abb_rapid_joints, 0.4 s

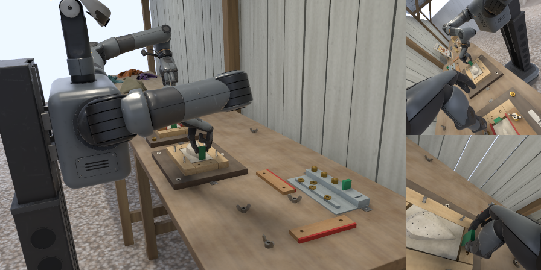R joints 95 23 -89 122 60 -99 133, 411 114 94, 1 -2 -100, 97 -24 1, 10, tips 16 27 124, 25 61 125, 6 45 64, -14 42 57. L joints 63 108 -58 77 144 -104 -95, 416 539 242, 1 0 -100, 0 100 0, 71, tips 16 -3 123, 27 -90 125, 6 -90 125, -13 -40 66. Torso joints 612. Base. Camera 23 -981 542, 32 89 -32, 93 -36 -6
T_ROB_R: MoveAbsJ [95.2,23.2,-89.4,121.7,60.0,-99.1,132.6], vmax, fine, tool0;
T_ROB_R: g_MoveTo 10.0;
T_ROB_R: Set_thumb [15.9,26.7,123.6];
T_ROB_R: Set_index [24.8,61.4,124.9];
T_ROB_R: Set_middle [5.6,44.9,63.7];
T_ROB_R: Set_ring [-13.5,42.5,56.8];
T_ROB_L: MoveAbsJ [62.8,108.0,-58.3,76.6,143.5,-103.8,-94.7], vmax, fine, tool0;
T_ROB_L: g_MoveTo 70.7;
T_ROB_L: Set_thumb [16.5,-3.0,123.4];
T_ROB_L: Set_index [27.5,-89.9,125.1];
T_ROB_L: Set_middle [5.6,-90.5,124.7];
T_ROB_L: Set_ring [-13.1,-39.9,66.4];
Set_torso [611.8];
Set_base [0.0,0.0,0.0];

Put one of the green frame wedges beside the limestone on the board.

T_ROB_R: MoveAbsJ [94.1,21.9,-91.6,120.6,58.0,-98.4,133.4], vmax, fine, tool0;
T_ROB_R: g_MoveTo 0.0;
T_ROB_R: Set_thumb [23.3,56.2,113.3];
T_ROB_R: Set_index [22.8,34.3,112.0];
T_ROB_R: Set_middle [5.6,44.4,63.7];
T_ROB_R: Set_ring [-13.3,41.7,57.3];
T_ROB_L: g_MoveTo 71.1;
T_ROB_L: Set_thumb [16.4,-3.0,123.4];
T_ROB_L: Set_index [27.7,-89.7,125.1];
T_ROB_L: Set_middle [5.6,-89.9,125.1];
T_ROB_L: Set_ring [-13.3,-40.3,66.0];
Set_base [0.1,0.0,0.0];
